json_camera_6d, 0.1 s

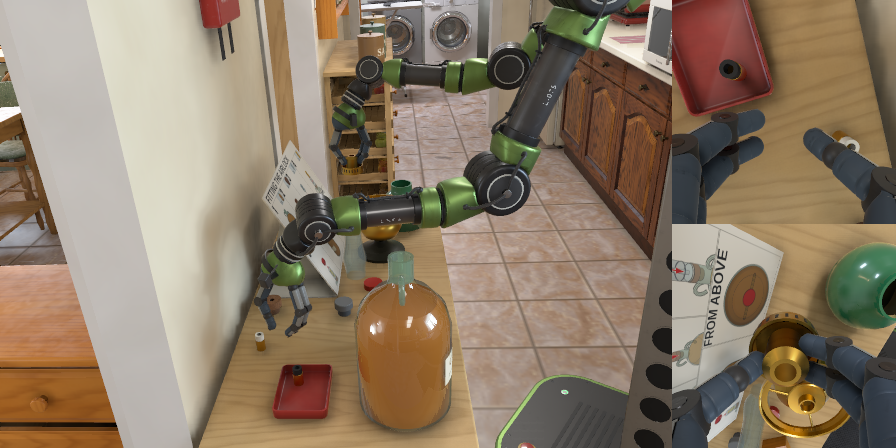R 42 -179 1633, 7 90 43, 95 -20 26, 23, tips 0 -21 146, 12 19 146, -12 20 146. L -107 200 1189, -3 98 22, -89 -12 43, 29, tips 0 23 145, 12 -22 146, -12 -22 147. Base. Camera 777, -7 -90 -43
{"right": {"position": [0.042, -0.179, 1.633], "rotation": [-0.318, -0.383, 0.867, 0.945, -0.200, 0.259], "gripper": 0.023, "thumb": [0.000, -0.021, 0.146], "index": [0.012, 0.019, 0.146], "middle": [-0.012, 0.020, 0.146]}, "left": {"position": [-0.107, 0.200, 1.189], "rotation": [-0.448, 0.183, -0.875, -0.894, -0.124, 0.431], "gripper": 0.029, "thumb": [0.000, 0.023, 0.145], "index": [0.012, -0.022, 0.146], "middle": [-0.012, -0.022, 0.147]}, "base": [0.000, 0.000, 0.000]}

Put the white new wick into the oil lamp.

{"right": {"position": [0.042, -0.179, 1.632], "rotation": [-0.319, -0.384, 0.867, 0.945, -0.200, 0.259], "gripper": 0.008, "thumb": [0.000, -0.006, 0.141], "index": [0.012, 0.007, 0.142], "middle": [-0.012, 0.006, 0.141]}, "left": {"position": [-0.146, 0.196, 1.234], "rotation": [-0.610, 0.146, -0.779, -0.788, -0.211, 0.578], "gripper": 0.029, "thumb": [0.000, 0.023, 0.145], "index": [0.012, -0.022, 0.146], "middle": [-0.012, -0.023, 0.147]}, "base": [0.000, 0.000, 0.000]}
